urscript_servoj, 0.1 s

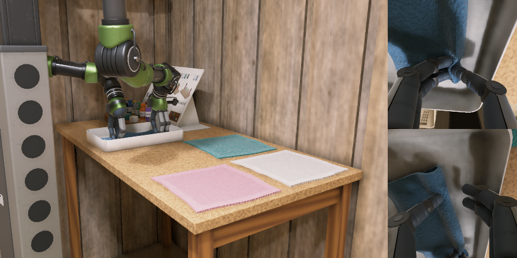R joints -26 -3 88 35 -64 115, 410 0 834, 0 -2 -100, -16 -99 2, 29, tips 0 -24 145, 12 23 147, -12 22 147. L joints -37 -24 105 38 -66 106, 240 25 831, 0 1 -100, -17 -99 -1, 0, tips 0 6 142, 12 -9 145, -12 -9 145. Torso joints 763. Base. Camera -479 -1083 1167, 69 69 -22, 71 -71 1
servoj([-0.4506, -0.0566, 1.5336, 0.6097, -1.1214, 2.0114]) # right
rq_move(196) # right
set_thumb([0.000, -0.024, 0.145]) # right
set_index([0.012, 0.023, 0.147]) # right
set_middle([-0.012, 0.022, 0.147]) # right
servoj([-0.6436, -0.4178, 1.8301, 0.6659, -1.1518, 1.8483]) # left
rq_move(255) # left
set_thumb([0.000, 0.006, 0.142]) # left
set_index([0.012, -0.009, 0.145]) # left
set_middle([-0.012, -0.009, 0.145]) # left
set_torso([0.763])
set_base([0.000, 0.000, 0.0000])

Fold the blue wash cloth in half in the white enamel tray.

servoj([-0.4454, -0.0595, 1.5324, 0.6214, -1.1163, 1.9996]) # right
rq_move(194) # right
set_middle([-0.012, 0.023, 0.147]) # right
set_thumb([0.000, -0.003, 0.138]) # left
set_index([0.012, -0.001, 0.141]) # left
set_middle([-0.012, -0.001, 0.142]) # left
set_base([0.000, 0.000, -0.0001])
